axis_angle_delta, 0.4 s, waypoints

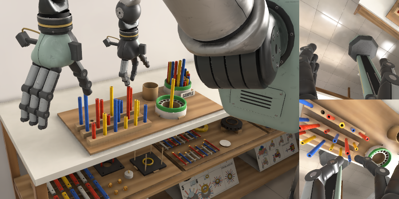R 510 -139 190, 1 -8 -100, 14 -99 8, 21, tips 0 -20 145, 23 103 129, 0 19 146, -23 103 129. L 389 291 323, 0 0 -100, 0 -100 0, 126, tips 0 76 145, 23 -74 147, 0 -74 147, -23 -74 147. Base. Camera -40 701 633, 43 -78 -46, -86 -51 5

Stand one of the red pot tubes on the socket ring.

right position: 0.3 0.3 -2.9; rotation: 0.39 -0.89 0.23 0.2; gripper: 2.1; thumb: 0.0 0.0 0.0; index: 0.0 0.0 0.0; middle: 0.0 0.0 0.0; ring: 0.0 0.0 0.0
left position: 0.0 0.0 0.0
base: 0.0 0.0 0.0
